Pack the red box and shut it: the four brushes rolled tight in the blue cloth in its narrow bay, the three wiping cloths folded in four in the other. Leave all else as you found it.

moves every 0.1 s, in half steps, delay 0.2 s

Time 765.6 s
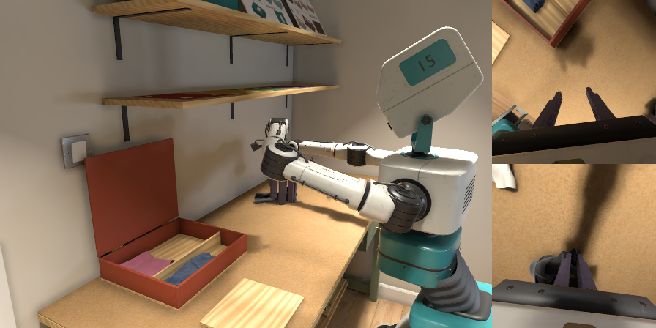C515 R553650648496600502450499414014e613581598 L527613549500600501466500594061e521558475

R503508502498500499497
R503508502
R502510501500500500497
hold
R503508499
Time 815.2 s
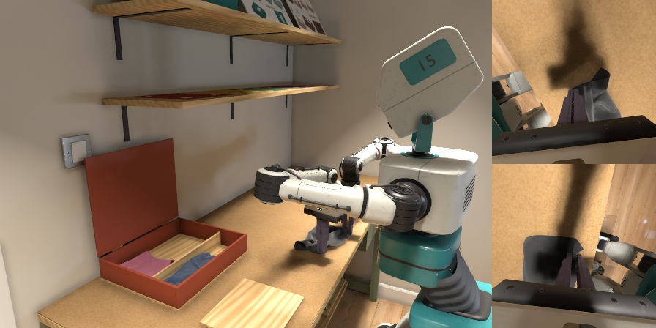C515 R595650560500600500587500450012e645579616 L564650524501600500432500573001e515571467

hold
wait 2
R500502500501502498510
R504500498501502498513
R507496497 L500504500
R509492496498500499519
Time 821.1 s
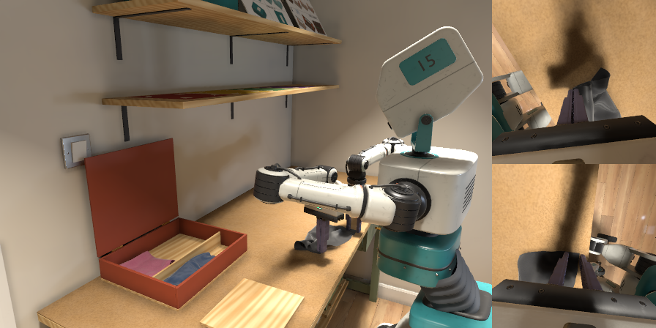C515 R603650566501600500583500444024e656580619 L563649524500600500432500573002e515571467

R495504504
R495504504500500500496
R493504503 L499500502
R495504504500500500496
R495504504
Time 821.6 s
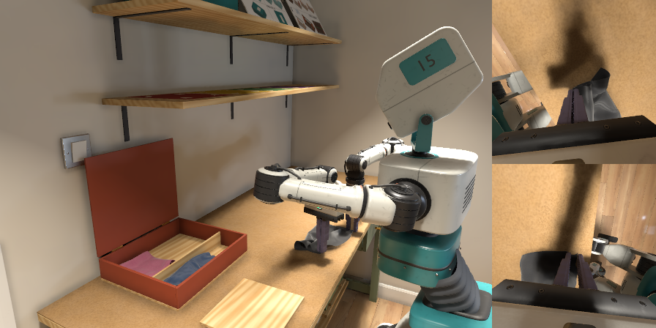C515 R602650567500600500583500444017e656580619 L563649524500600500432500573002e515571467

R496504502500500500497
hold
R500504500500500500497
hold
R503504499498500499497
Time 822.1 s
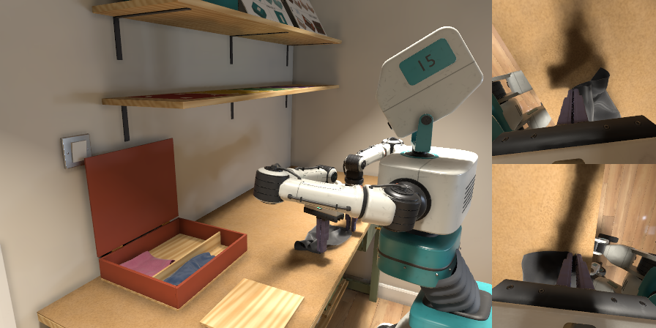C515 R601650567500600500583500444004e656580619 L563649524500600500432500573002e515571467

hold
hold
R503506499
hold
R503506499501502498505
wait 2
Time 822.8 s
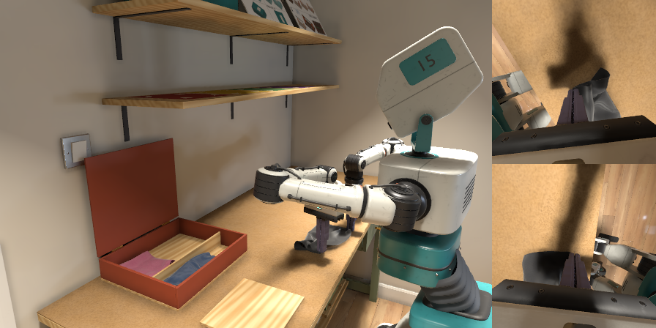C515 R601650567500600500583500444002e656580619 L563649524500600500432500573002e515571467

hold
R503504499
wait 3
R500496500498498499500 L500490500500498500500
R499486502 L498480499500496500500
R496470502500498500500 L499470497500492500500
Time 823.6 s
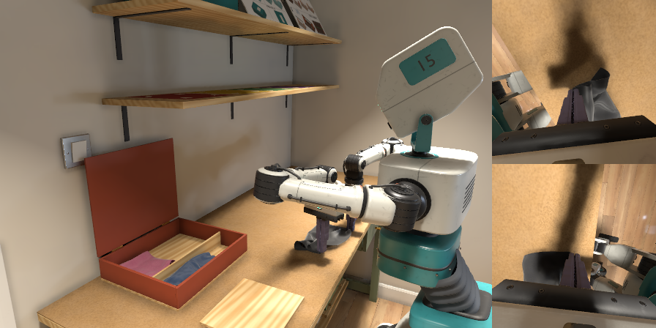C515 R601650567500600500582500443002e656580619 L563649524500600500432500573002e515571467

R493460503 L499462497500488500500
R493458503499498502500 L497458498502490501500
R491458504501496503500 L496458500502492501500
R490458505501498503500 L494458498503492502500
R487458506500498504500 L493458500503492502500
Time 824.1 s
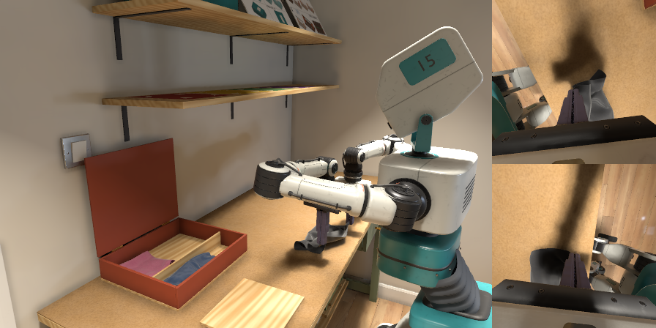C515 R600642568500600499584500445002e656577619 L563640523500600501427499568002e515567465

R487458506500498504500 L493458500503494502500
R487458506501498506500 L493458500505494503500
R485460505501498506500 L491458499505494503500
R486458503501498506500 L491460499503494502500e505474484
R488458504 L493460500504494500500
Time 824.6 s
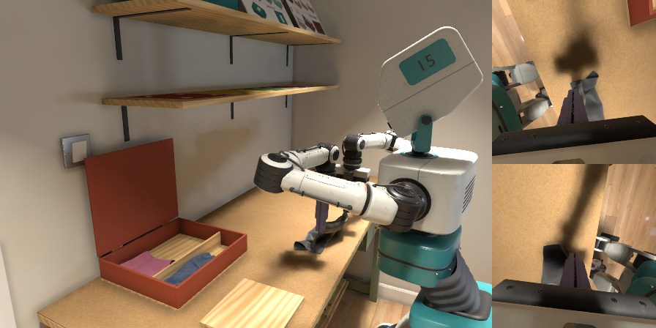C515 R596630570496600500585504447002e656572618 L561629523498600505422495563002e516561461

R487458506500498504500 L493458500506494502500
R485460505501498506500e500476496 L491458499505494503500
R487460506501498506500 L494458498503494502500
R489458502501498506500 L497458498503494502500
R492458502501500506500 L498458496503496502500
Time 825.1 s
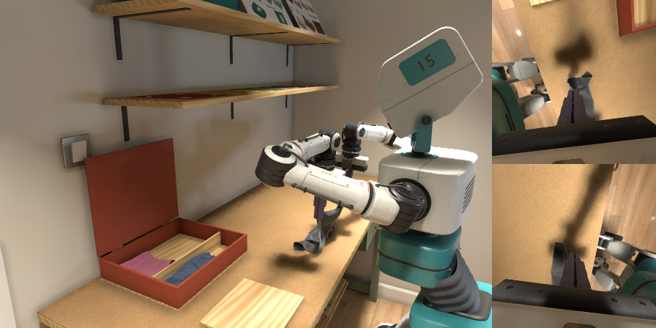C515 R593619571491600500585508448002e656567617 L559617523495599509419491558002e517555457

R493456500501500506500 L499458497503498502500
R496456500500498504500 L500458496502498504500
R497458501500498504500 L500460496502496504500
R498458499501500506500 L503460495503496502500
R497456498502500504500 L502458494505498503500e512476489
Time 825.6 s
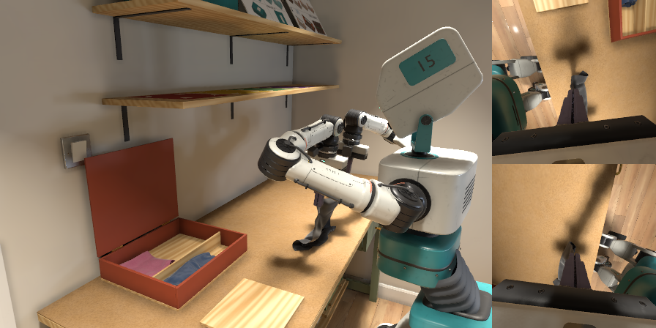C515 R590607571486599501585512449002e656562616 L558605522493599512417487555002e519550454

R497456498502498504500 L502458494504498505500e512474489
R497456498501498506500 L500458496502498504500e511478493
R496456500501500506500 L502458497503496502500
R497458498500500504500 L502458497503496502500
R497458498502498504500e503476492 L502460494503498502500
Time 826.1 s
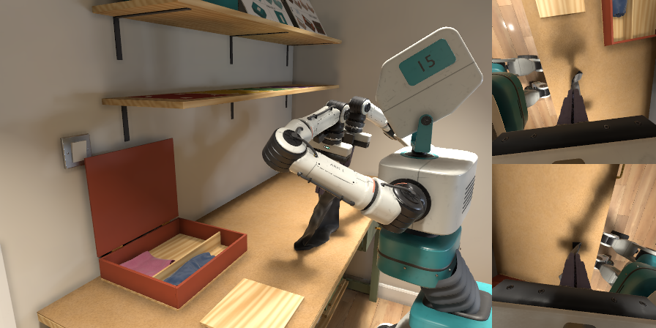C515 R590595571482598502585517450002e655557615 L559594521489598516417482552002e522544452

R498466499502498504500e505474492 L500468496503498502500
R498476499e509480494 L500476496
R499488502 L500488500
R499496502
hold
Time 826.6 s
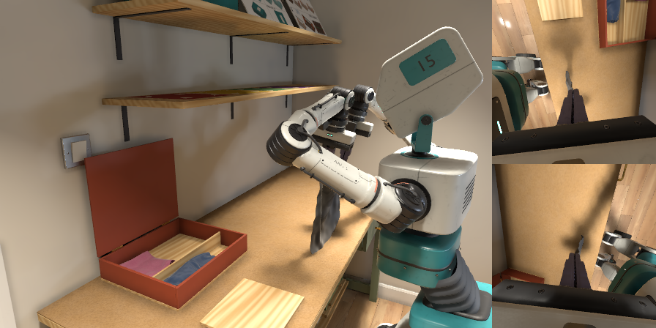C515 R589585570478598503585520451002e656551612 L559584519487597518416479550002e524540450

hold
hold
L500500500
hold
hold
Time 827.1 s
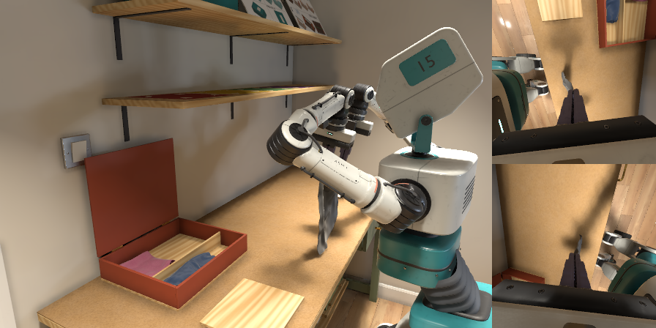C515 R589584571478598503585520451002e656550612 L559584520487597518416479550002e524540451

hold
hold
hold
hold
hold
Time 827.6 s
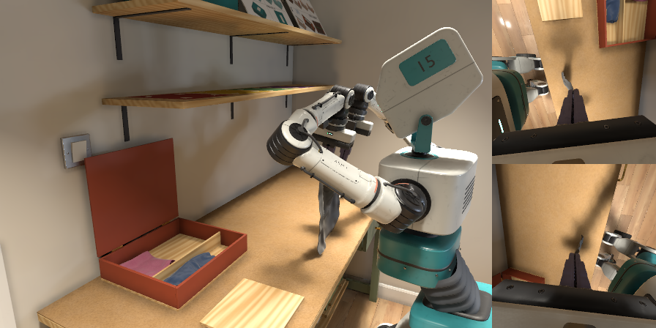C515 R589585571478598503585520451002e656550612 L559584520487597518416480550002e524540450

hold
hold
hold
hold
hold
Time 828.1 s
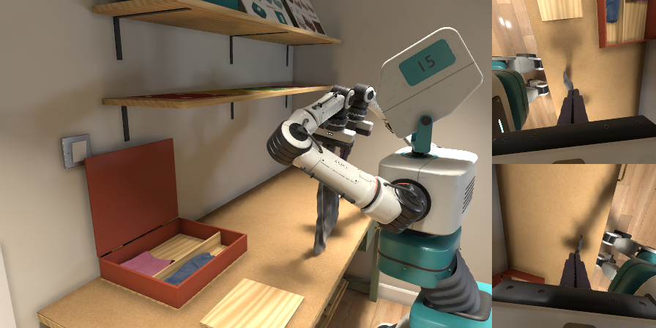C515 R589585571478598503585520451002e656550612 L559584520487597518416480550002e524540450

hold
hold
hold
hold
hold
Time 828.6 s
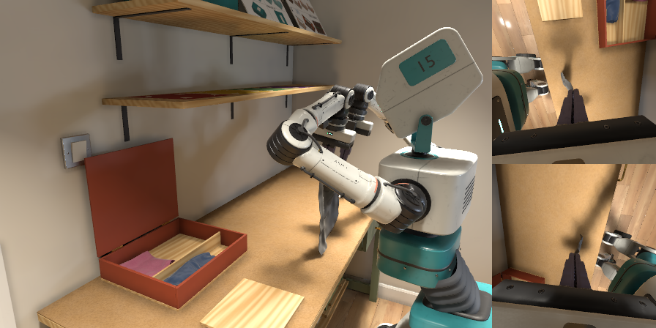C515 R589585571478598503585520451002e656550612 L559584520487597518416480550002e524540450

hold
hold
hold
hold
hold
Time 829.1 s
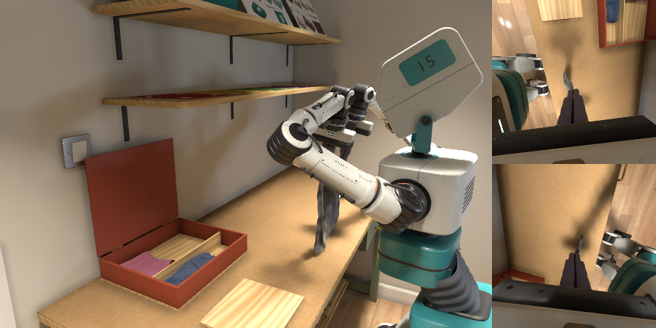C515 R589585571478598503585520451002e656550612 L559584520487597518416480550002e524540450

hold
hold
hold
hold
hold
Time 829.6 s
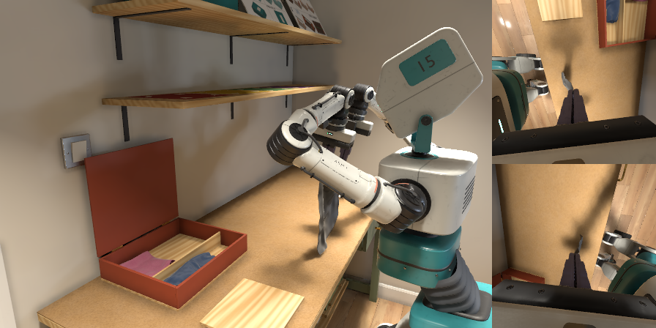C515 R589585571478598503585520451002e656550612 L559584520487597518416480550002e524540450

hold
hold
hold
hold
hold
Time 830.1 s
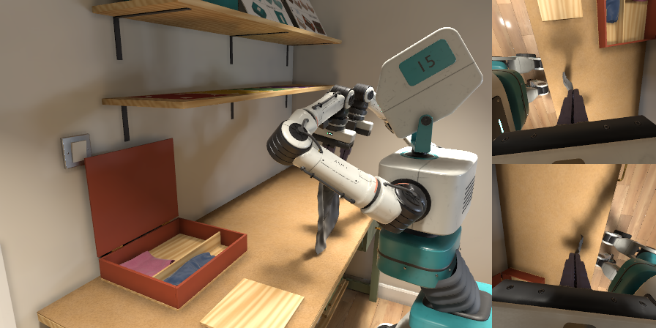C515 R589585571478598503585520451002e656550612 L559584520487597518416480550002e524540450

R495502504501500503500 L494502501501500503500
R490506508 L488506504
R484508514501500503500 L481510507501498503500
R478510517502502504500 L475512510
R477512518502502504500 L472514511502500504500
R477512518502500504500 L472514511504500505500
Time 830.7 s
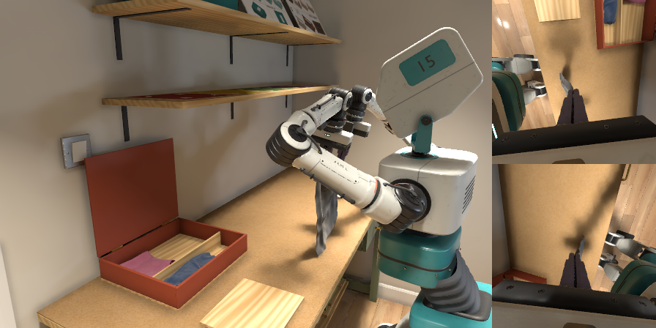C515 R586586573477597503584522451002e656551613 L556585521485597518416478549002e524541450

R478514517502500504500 L475514510
R477516514502500504500 L476516511502500504500
R478518512502500504500 L478518512
R478518512502500504500 L478520512502500504500
R480520513502500504500 L478520512
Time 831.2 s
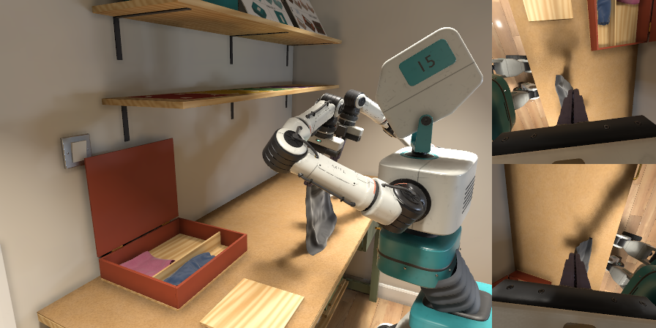C515 R580590577474596505584525451002e654554614 L549590524482596521416474548002e522545450

R480520513 L479520510502500504500
R480518513501500503500 L480518513e497506498
R479518510502500504500 L480520513502500504500e497506498
R479520510502500504500 L478518512
R478520512502500504500 L479520510502500504500
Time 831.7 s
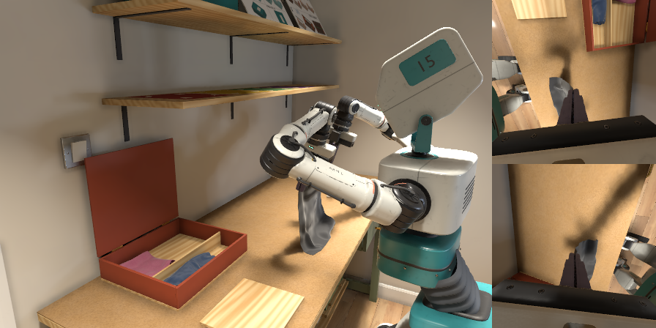C515 R574595581471596506583528452002e653557614 L543595527480595522417471548002e520548450

R480520513502500504500 L478520512
R480520513502500504500 L478520512502500504500
R478518512502500504500e497504501 L478518512
R479520510502500504500 L479520510502500504500
R479518510501500506500 L481520512502500504500
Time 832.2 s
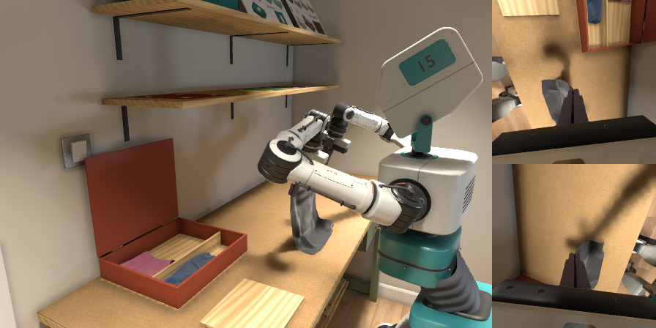C515 R569601584468595508582532452002e651560615 L537600531477594524418468548002e518551450

R480520513 L480520513502500504500
R480520513502500504500 L478520512502500504500
R478520512504500505500 L478520512502500504500
R479520510502500504500 L481520512504500505500
R481520512502500504500 L481520512
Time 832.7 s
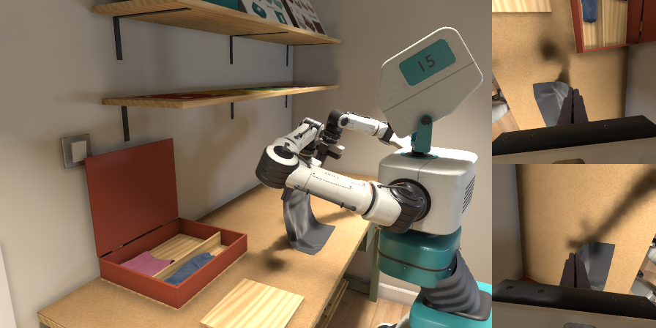C515 R563606587465593510581535453002e650563615 L532606534474593525419465547002e517554450

R479520510502500504500 L478520512502500504500
R479520510502500504500 L478520512502500504500
R478520512502500504500 L478520512502500504500
R480518513501500506500 L479518510502500504500e499504502
R484516511 L485514509502500504500
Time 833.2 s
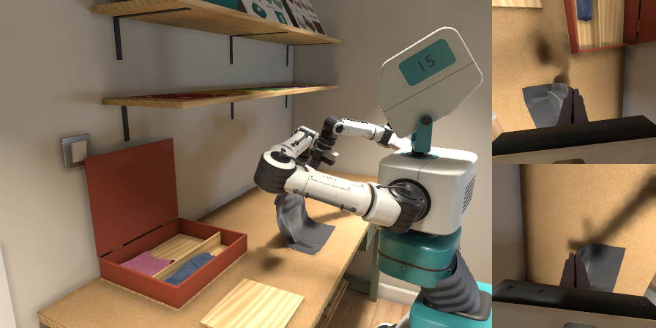C515 R557612590462592512580539454002e648566616 L526612537471592527420461546002e516558450

R489510507501500503500 L489510507
R493506503502500501500
L497502501
hold
hold
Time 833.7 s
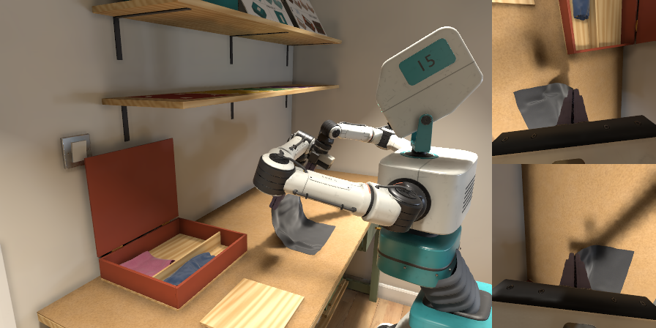C515 R554615593460591513579541454002e647568616 L523615539469591528421459546002e516559451

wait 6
R504504498 L506504499500498500500
R509508496499498497500 L509508496
R513514494 L514512492498498499500
R517518492498498496500 L518516490498498496500
R518520490498496496500 L521518490498498496500
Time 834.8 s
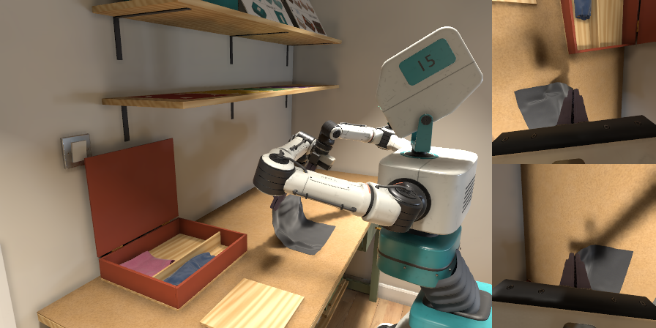C515 R555616592461591512579540454002e648568616 L524615539469591528421459545002e515559451

R518518490498496496500 L521518490498498496500
R520516491498498496500 L521516490498498496500
R521514490 L521514490498498496500
R522512488499500497500 L521512490
R522512488499500497500e509498501 L522512488499500497500
